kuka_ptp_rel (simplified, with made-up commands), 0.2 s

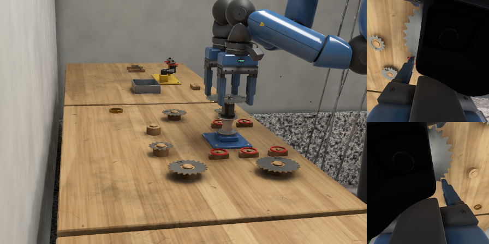R joints -28 6 106 -1 -112 -63, 418 -45 133, 0 -2 -100, 100 0 0, 68. L joints -23 3 109 -1 -112 -66, 417 77 135, 0 2 -100, -100 -2 0, 68. Torso joints 828. Base. Camera 836 1271 430, -22 -94 -27, -97 22 3

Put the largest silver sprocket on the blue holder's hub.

R: PTP_REL {A1 0.45, A2 -0.75, A3 0.60, A4 0.46, A5 0.23, A6 0.85}
R: GRIP(67.0)
L: PTP_REL {A1 -0.39, A2 -0.02, A3 -0.45, A4 -0.01, A5 0.30, A6 -0.83}
L: GRIP(67.0)
